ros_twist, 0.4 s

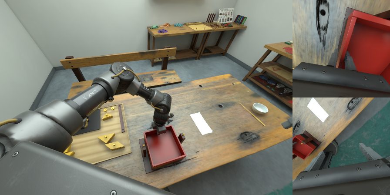R 433 -462 1209, 0 0 -100, 0 -100 0, 110. L 452 33 861, 0 0 -100, -86 -52 0, 22. Base. Head 16 48. Camera 126 21 1550, 64 18 -74, 27 -96 0

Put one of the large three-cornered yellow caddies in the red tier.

right_twist: {linear: {x: 0.000, y: 0.000, z: 0.000}, angular: {x: 0.00, y: 0.00, z: 0.00}}
right_gripper: {position: 0.110}
left_twist: {linear: {x: 0.000, y: 0.001, z: 0.070}, angular: {x: 0.00, y: 0.00, z: 0.00}}
left_gripper: {position: 0.022}
cmd_vel: {linear: {x: 0.000, y: 0.000}, angular: {z: 0.000}}
head: {pan: 0.00, tilt: 0.00}
